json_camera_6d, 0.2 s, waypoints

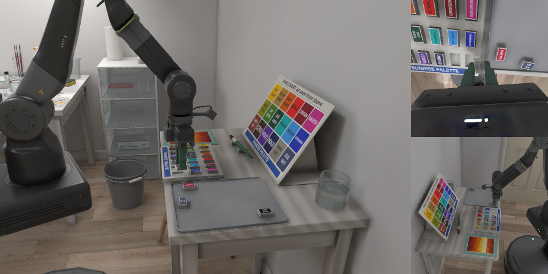R -70 75 934, -2 92 38, 33 37 -87, 19. Base. Camera 1292, 2 -92 -39
{"arm": {"position": [-0.070, 0.075, 0.934], "rotation": [0.944, -0.108, 0.311, 0.329, 0.365, -0.871], "gripper": 0.019}, "base": [0.000, 0.000, 0.000]}

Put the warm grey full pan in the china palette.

{"arm": {"position": [-0.084, 0.061, 0.978], "rotation": [0.979, -0.059, 0.195, 0.203, 0.384, -0.901], "gripper": 0.015}, "base": [0.000, 0.000, 0.000]}
